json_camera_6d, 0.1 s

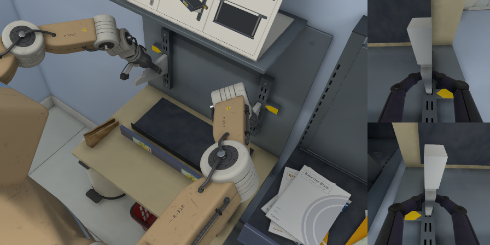R 198 -6 1064, 30 14 94, -80 -49 33, 7, tips 0 -12 144, 0 12 145. L -106 -188 1202, 35 18 92, -80 -46 39, 7, tips 0 11 144, 0 -13 145. Camera 1811, 2 -62 -78
{"right": {"position": [0.198, -0.006, 1.064], "rotation": [-0.511, 0.859, 0.040, -0.804, -0.494, 0.330], "gripper": 0.007, "thumb": [0.000, -0.012, 0.144], "index": [0.000, 0.012, 0.145]}, "left": {"position": [-0.106, -0.188, 1.202], "rotation": [-0.489, 0.872, 0.015, -0.800, -0.456, 0.390], "gripper": 0.007, "thumb": [0.000, 0.011, 0.144], "index": [0.000, -0.013, 0.145]}}

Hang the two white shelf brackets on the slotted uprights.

{"right": {"position": [0.199, -0.006, 1.065], "rotation": [-0.511, 0.859, 0.041, -0.804, -0.494, 0.330], "gripper": 0.009, "thumb": [0.000, -0.015, 0.144], "index": [0.000, 0.014, 0.145]}, "left": {"position": [-0.106, -0.188, 1.203], "rotation": [-0.490, 0.872, 0.016, -0.800, -0.456, 0.390], "gripper": 0.009, "thumb": [0.000, 0.014, 0.144], "index": [0.000, -0.015, 0.145]}}
